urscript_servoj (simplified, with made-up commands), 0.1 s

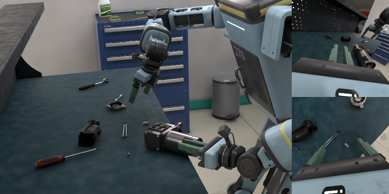R joints 104 34 -100 115 -120 94 123, 470 -172 134, 33 -27 -91, -63 -78 0, 103. L joints 24 84 -54 114 -130 -40 6, 402 311 142, 71 -70 0, -70 -71 -1, 18. Torso joints 467. Base. Camera 655 1385 697, -13 -93 -34, -99 15 -5
right: servoj([1.8192, 0.5904, -1.7481, 2.0115, -2.0926, 1.6338, 2.1408])
right: rq_move(17)
left: servoj([0.4119, 1.4703, -0.9422, 1.9976, -2.2677, -0.7018, 0.0971])
left: rq_move(214)
set_torso([0.467])
set_base([0.000, 0.000, 0.0000])

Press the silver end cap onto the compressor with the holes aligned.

right: servoj([1.8057, 0.7201, -1.7521, 1.9948, -2.1553, 1.5727, 1.9985])
left: servoj([0.4120, 1.4685, -0.9425, 1.9955, -2.2692, -0.7019, 0.0983])
